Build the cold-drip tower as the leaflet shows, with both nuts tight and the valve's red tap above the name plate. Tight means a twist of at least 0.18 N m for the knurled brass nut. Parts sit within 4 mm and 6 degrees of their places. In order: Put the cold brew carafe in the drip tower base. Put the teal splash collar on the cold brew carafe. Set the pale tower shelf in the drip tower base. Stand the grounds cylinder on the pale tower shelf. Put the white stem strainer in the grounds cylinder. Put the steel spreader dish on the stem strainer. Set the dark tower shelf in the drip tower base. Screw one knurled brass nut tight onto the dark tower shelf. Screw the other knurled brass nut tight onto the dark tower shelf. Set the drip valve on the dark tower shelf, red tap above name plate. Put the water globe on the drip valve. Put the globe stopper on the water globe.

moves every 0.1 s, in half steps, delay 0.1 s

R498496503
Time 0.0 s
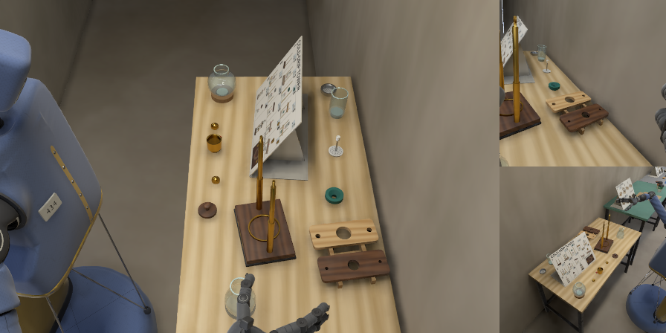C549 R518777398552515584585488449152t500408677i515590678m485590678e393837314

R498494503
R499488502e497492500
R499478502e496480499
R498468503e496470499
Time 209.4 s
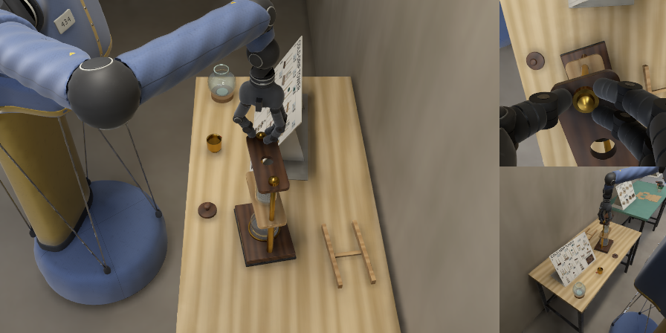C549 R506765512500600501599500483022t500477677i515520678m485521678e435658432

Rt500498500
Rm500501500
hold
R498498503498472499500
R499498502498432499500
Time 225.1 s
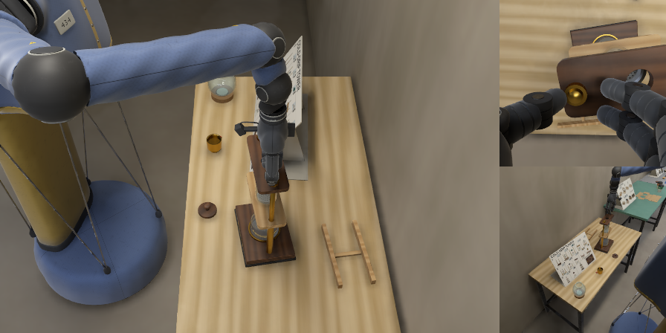C549 R512759477504600497501503600032t500472677i515527678m485526678e418645425

R475484559491468486500e490482503
R474486561494468485500e490482503
R472486567494468485500
R471486576494466485500
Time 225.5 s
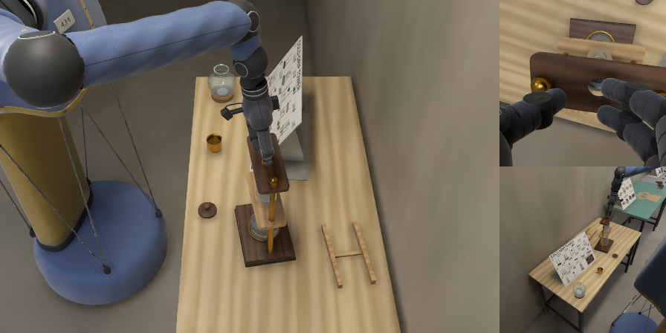C549 R507755489516598492478511597032t500472677i515527678m485526678e416640426

R472486584495466486500
R471492591496466489500e514488518
R471504596494468491500e527488528
R472524594495468496500e542500534
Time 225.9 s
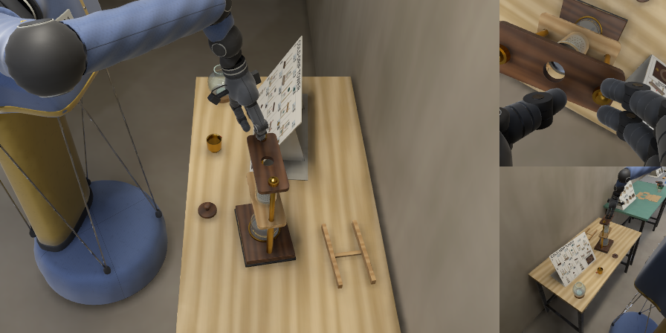C549 R501753507528596493455520587032t500472677i515527678m485526678e418636430

R473542590495468504500e554510541
R476556582494468508500e564516548
R477564578493470510500
R477570573492472511500
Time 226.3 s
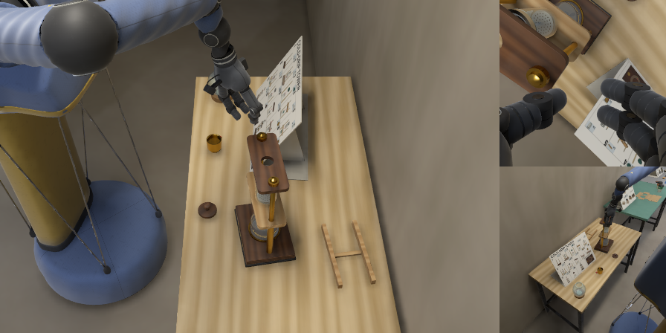C549 R496762526528596495435523573032t500472677i515527678m485526678e431636441

R477572570490474513500
R475572569488474513500e579530582
R474574568486474515500e577530591
R472574567485476516500e576538595
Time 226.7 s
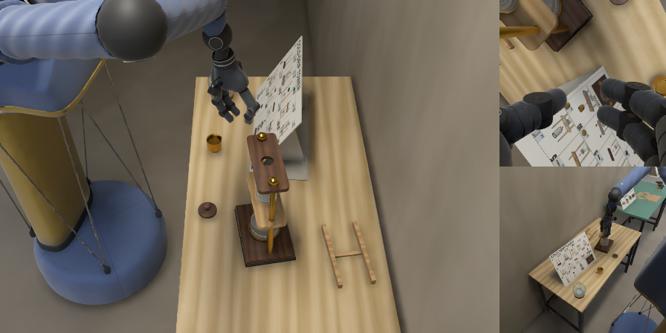C549 R490780544519598491418521553032t500472677i515527678m485526678e453643464

R470574563485478516500t500496500i500504500m500504500e573544600
R469574562484480515500t500487500i500512500m500513500e569546607
R466574562482480517500t500484500i500515500m500516500e565550617
R466574562481480518500t500488500e560556623
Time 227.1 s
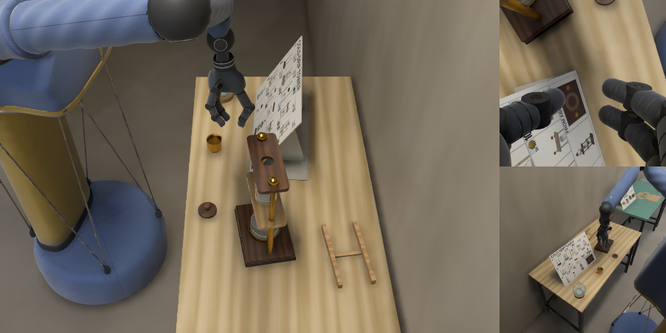C549 R485795556510598483409516538040t500468677i515531678m485530678e465650482

R465572559480480517500e553558630
R464572558478480516500m500502500e545562639
R462574557478480516500
R462576557479480514500
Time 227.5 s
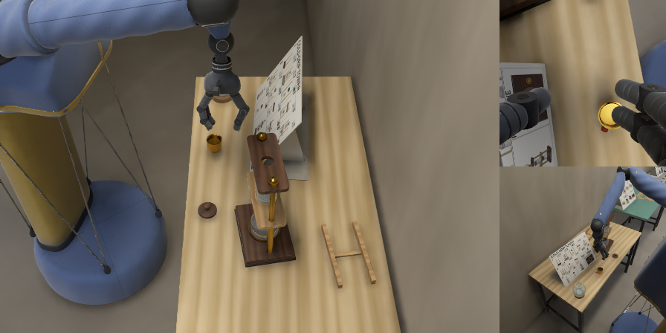C549 R476814570500594466402507520063t500456677i515542678m485542678e479666519

R467574550479482512500
R475560536484488508500
R486542522490492503500
R493522510
